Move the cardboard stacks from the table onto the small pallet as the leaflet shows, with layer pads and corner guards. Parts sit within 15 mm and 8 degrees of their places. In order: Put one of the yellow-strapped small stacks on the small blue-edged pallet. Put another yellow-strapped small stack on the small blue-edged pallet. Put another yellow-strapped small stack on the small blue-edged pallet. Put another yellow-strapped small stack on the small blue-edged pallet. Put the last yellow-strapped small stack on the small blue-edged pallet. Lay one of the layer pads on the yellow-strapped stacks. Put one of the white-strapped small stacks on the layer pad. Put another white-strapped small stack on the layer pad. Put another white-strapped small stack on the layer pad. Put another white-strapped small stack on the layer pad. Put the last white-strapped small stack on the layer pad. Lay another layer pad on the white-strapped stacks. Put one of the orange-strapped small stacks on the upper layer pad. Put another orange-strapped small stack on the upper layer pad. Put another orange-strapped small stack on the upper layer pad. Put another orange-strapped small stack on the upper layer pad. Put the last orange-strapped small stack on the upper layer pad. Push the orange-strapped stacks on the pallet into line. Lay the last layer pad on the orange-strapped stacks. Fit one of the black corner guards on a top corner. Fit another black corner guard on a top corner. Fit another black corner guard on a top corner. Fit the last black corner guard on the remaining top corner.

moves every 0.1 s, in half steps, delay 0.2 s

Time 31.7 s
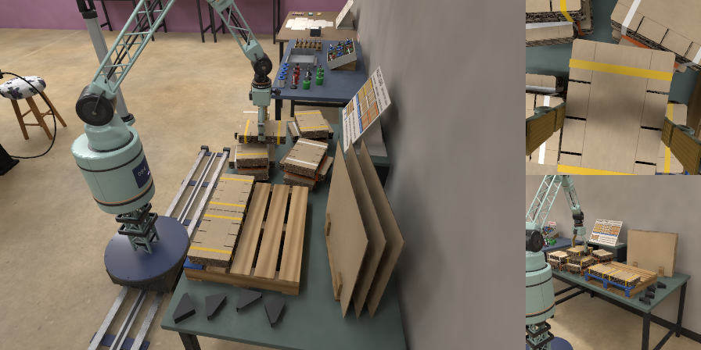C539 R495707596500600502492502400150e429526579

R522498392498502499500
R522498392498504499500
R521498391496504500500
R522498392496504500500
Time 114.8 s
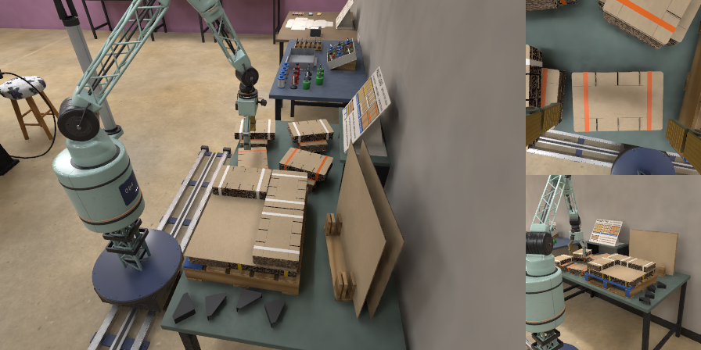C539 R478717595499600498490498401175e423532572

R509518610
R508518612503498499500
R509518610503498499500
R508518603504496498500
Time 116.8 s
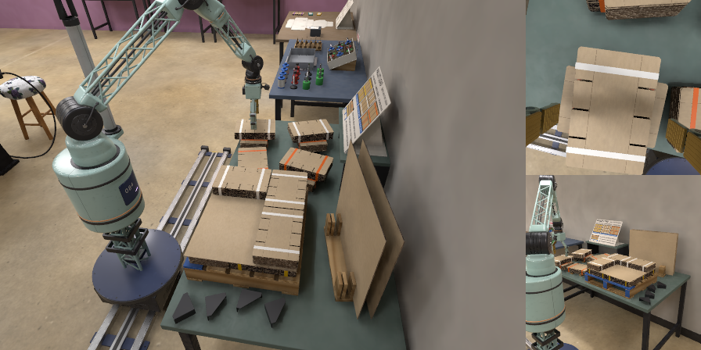C539 R482726656500600499496499400175e421553608

hold
R500512500
R500526500500498500500
R502544501
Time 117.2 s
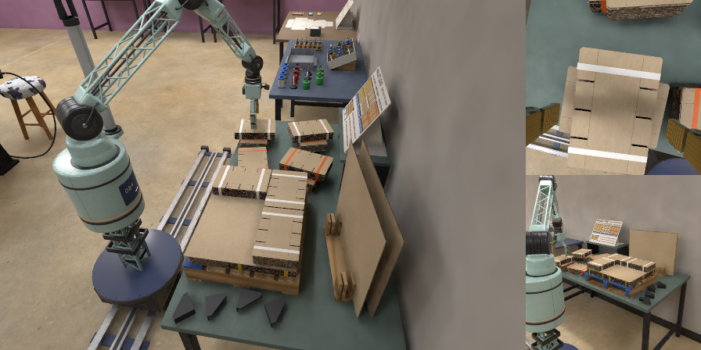C539 R482726657500600500495500400175e421552608

R502548501
R501542503
R500532500
R498516499
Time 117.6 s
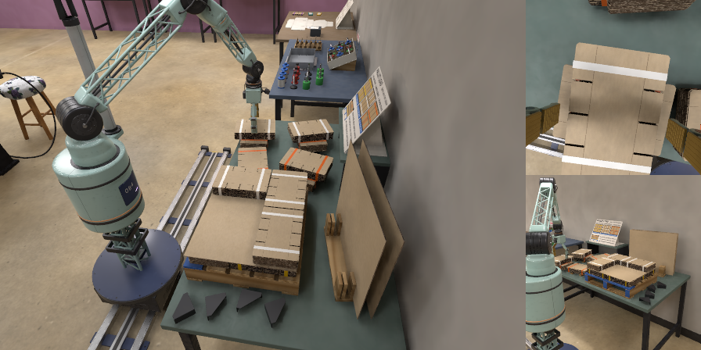C539 R482734657499600500496500400175e424558610

hold
hold
hold
R502500501501500498466
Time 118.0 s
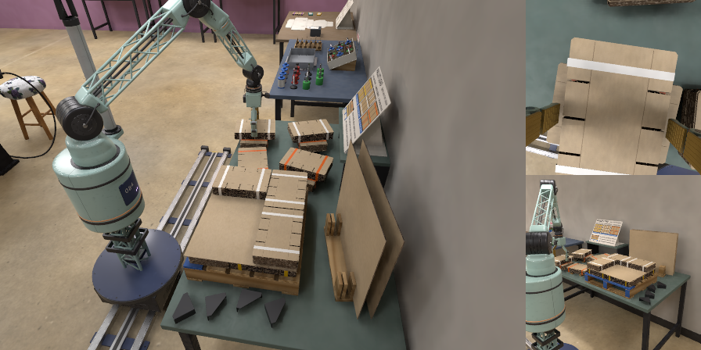C539 R482738657500600500496500400175e425560612

hold
R500500500
hold
hold
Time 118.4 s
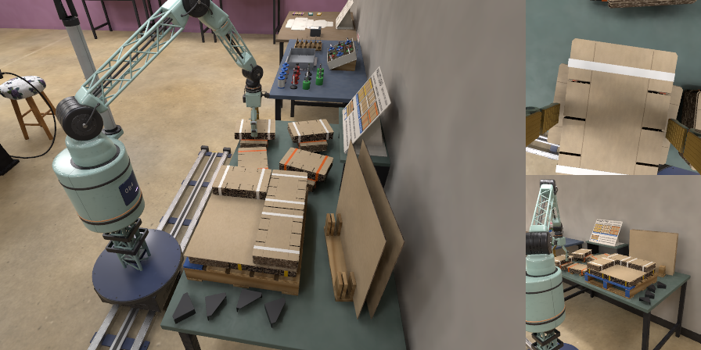C539 R482738657501600501496501400175e425560611

hold
hold
hold
R500500500
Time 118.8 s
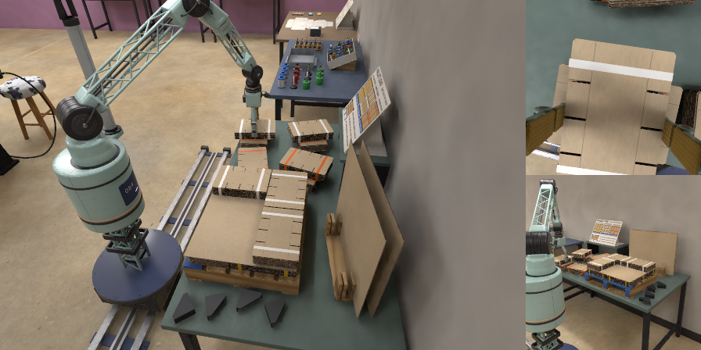C539 R482738657501600500496501400151e425560611

R500488500
R498472499
R499440495
R499416486499502502500
R495406465
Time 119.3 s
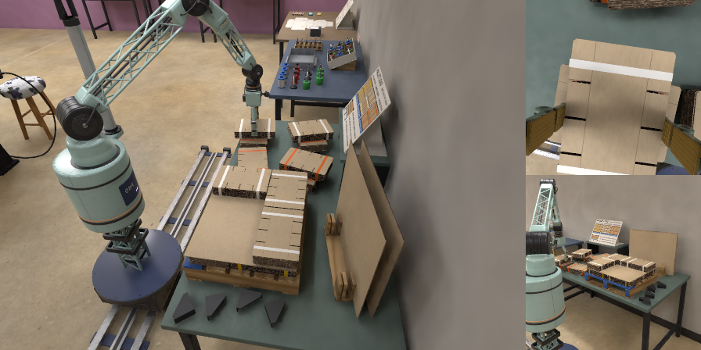C539 R482735657501600501496501400150e424558611

R493412442
R492430420499502502500
R490450403499504502500
R489472393
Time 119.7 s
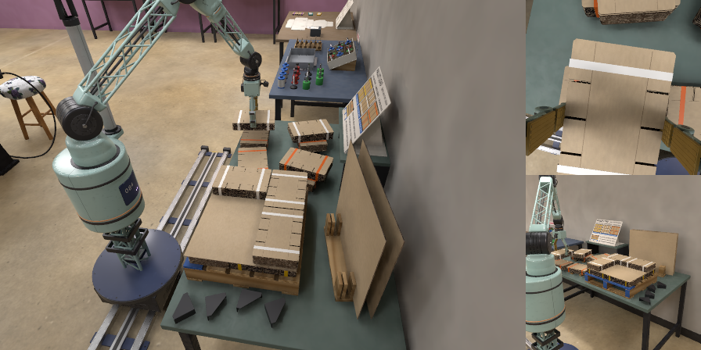C539 R481717650501600501496501400150e418544602

R488484388498502503500
R488490388
R486492387496502502500
R488492388496504502500
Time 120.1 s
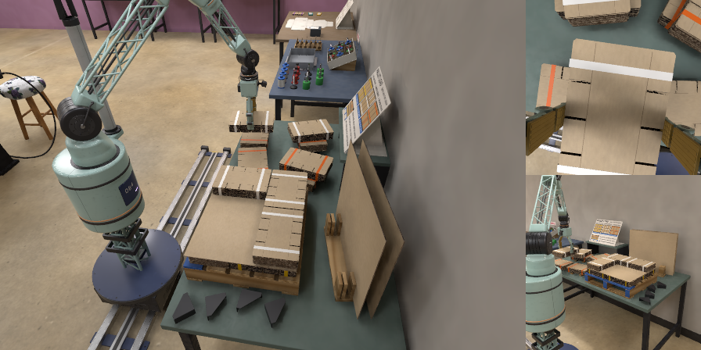C539 R479710628501600502494502400150e416533587

R488492388
R488492388496502502500
R485492389
R485494389495502501500
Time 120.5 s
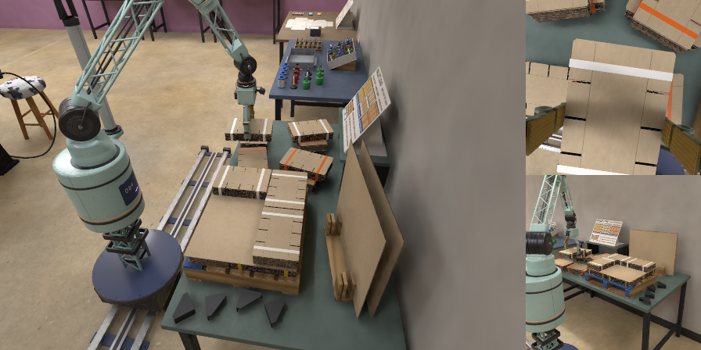C539 R477708604501600502492502400150e416526573

R486492387
R488492388497502501500
R488492388497504501500
R488492388
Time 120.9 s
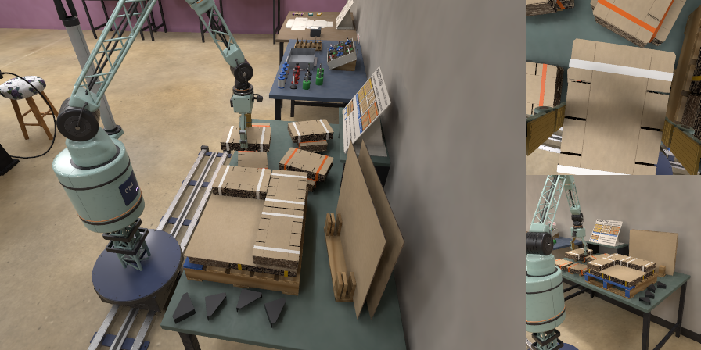C539 R474707580501600502491502400150e416521559

R488494388
R488494388495502501500
R488492388
R488492388
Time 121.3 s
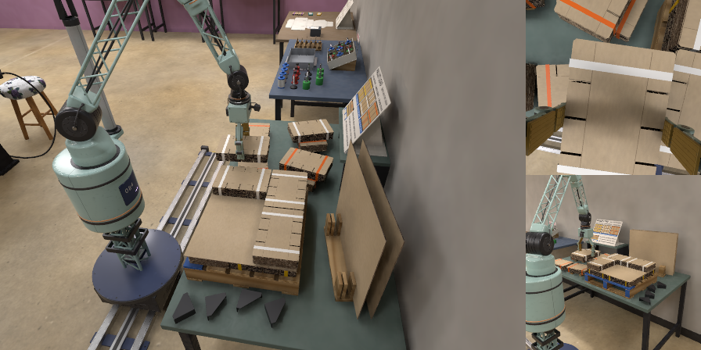C539 R471706557501600503489503401150e415517544

R486492387496502502500
R486492387496504502500
R488492388
R489492386496502500500
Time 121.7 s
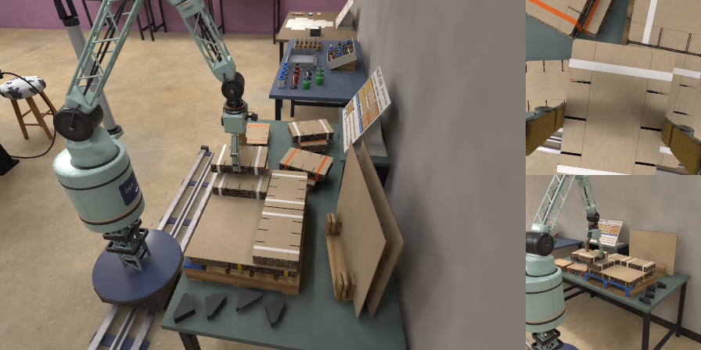C539 R469704533500600502488502401150e413515529

R489492386496502500500
R488492388
R488494388495504501500
R489494386
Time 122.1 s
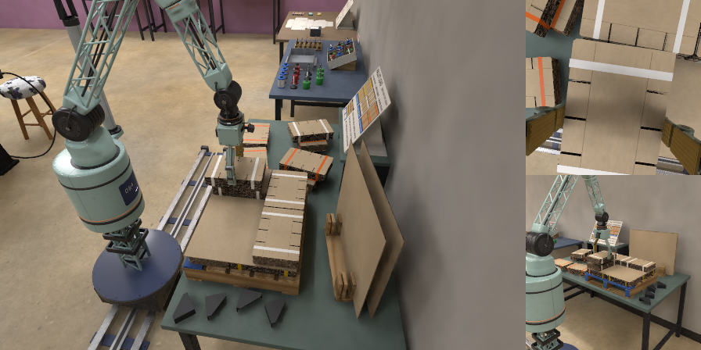C539 R466702509501600503487503401150e411514514

R488494388
R487502397496502500500
R489510409
R495520439495502501500
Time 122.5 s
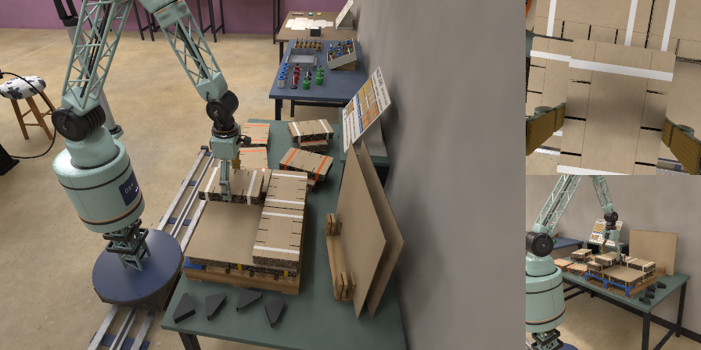C539 R464701485500600502485502401150e408514499

R499522471
R502516492
hold
hold
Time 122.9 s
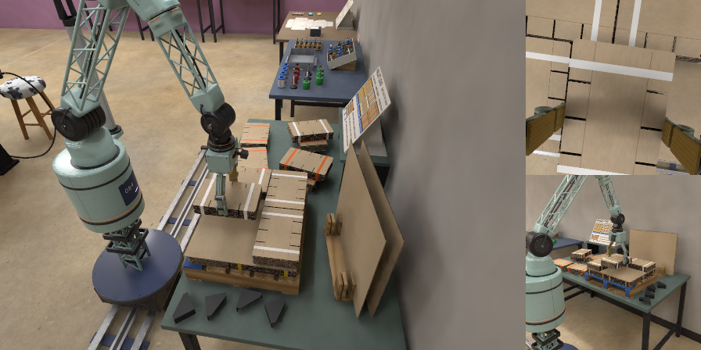C539 R462705472500600502483502401150e409516490

hold
R500510500
R500524500
R501542498
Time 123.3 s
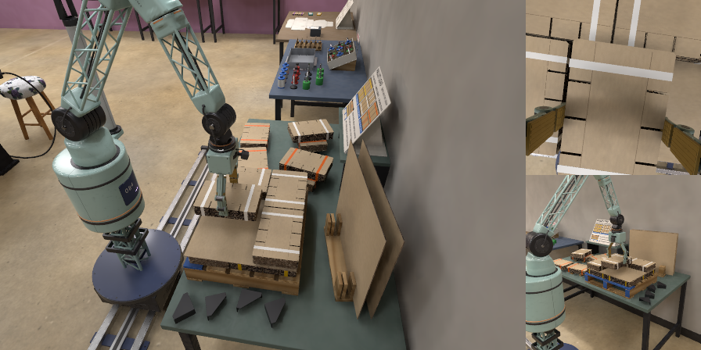C539 R462705472500600500484500401150e410517491

R504550498
R508548498501500498500
R512538500
R507526500
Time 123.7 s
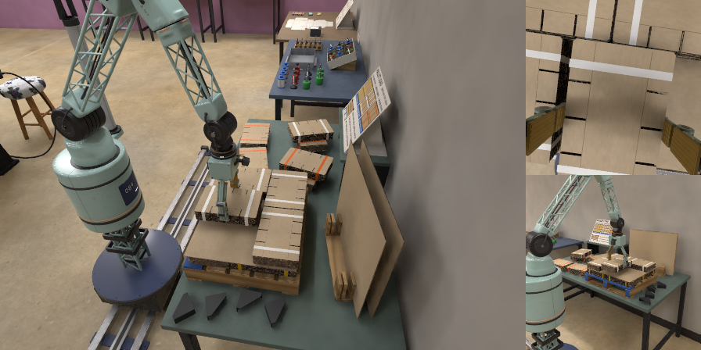C539 R463713471499600500484500401150e416522489

R504518500
hold
R500502500500500500511
hold
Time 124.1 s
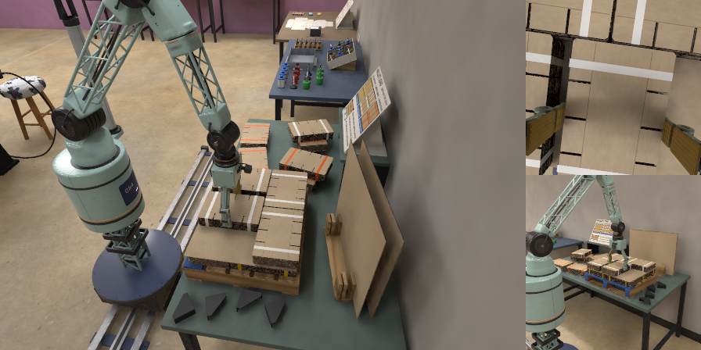C539 R464720471500600501484501401150e421527487

hold
hold
R500498500
R498492499508500498500
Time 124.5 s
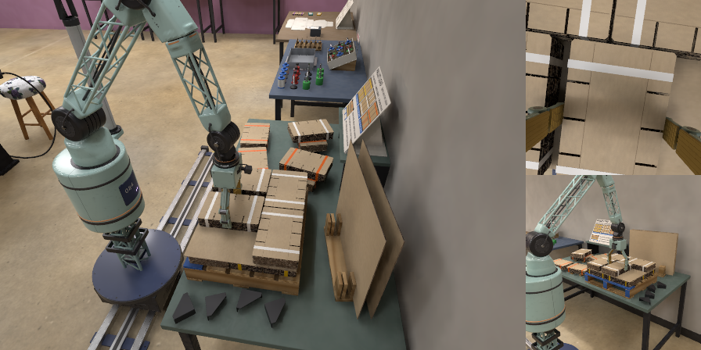C539 R464721471500600501484501401162e421527487

R498482499518500497500
R498478499523500497500
R501480505524500496500
R504488516
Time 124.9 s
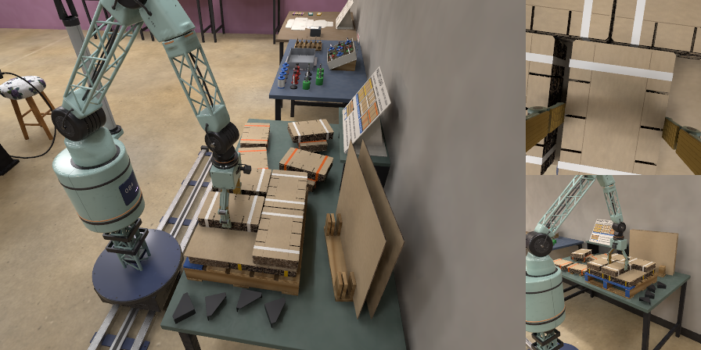C539 R464719471501600506484506402162e419526484

R506494525
R506500529503500499500
R504500521
R501500510
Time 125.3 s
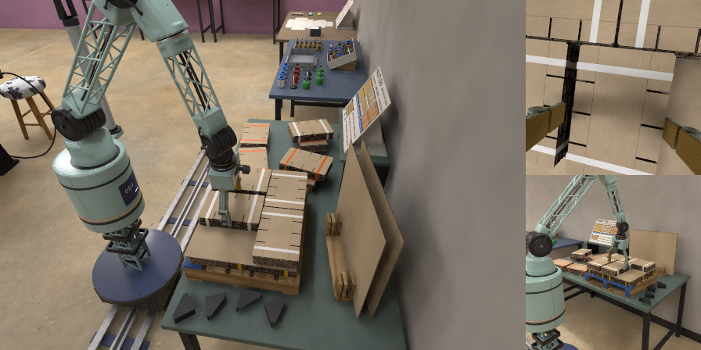C539 R465716474503599516484516403162e417525481

hold
hold
hold
R499488497492500502500
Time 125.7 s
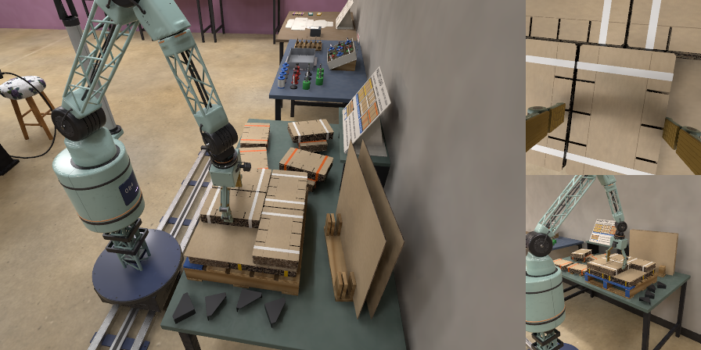C539 R465716477503599516484517403162e417525483

R499474495481500505500
R499462497476500504500
R503462502477500503500
R516472524485500502500
